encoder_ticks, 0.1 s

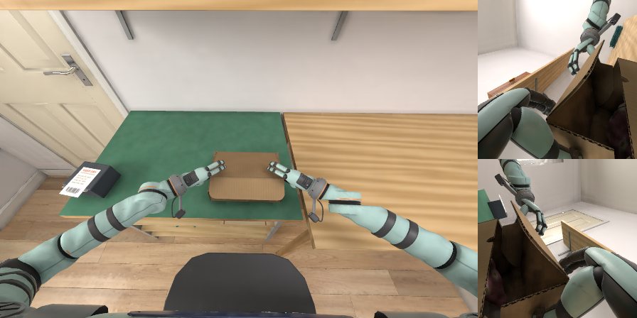R joints 13 60 -38 124 17 3 7, 416 -122 135, 64 47 -60, 15 70 70, 59, tips 13 3 104, 18 76 105, 3 75 105. L joints 14 51 -38 123 55 -6 -31, 420 84 135, 64 -48 -60, -14 70 -70, 60, tips 13 -3 105, 18 -75 105, 3 -76 105. Torso joints 254. Base. Camera 129 1 592, 60 1 -80, 2 -100 0
2196,2727,1614,3454,2239,2083,2130,59,13,3,104,18,76,105,3,75,105,2210,2626,1621,3451,2675,1976,1697,60,13,-3,105,18,-75,105,3,-76,105,254,0,0,2048

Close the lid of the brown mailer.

2156,2691,1625,3428,2188,2133,2075,57,16,6,104,18,76,105,3,75,105,2220,2649,1564,3429,2639,2077,1637,58,16,-5,105,18,-76,105,3,-76,105,254,0,0,2048
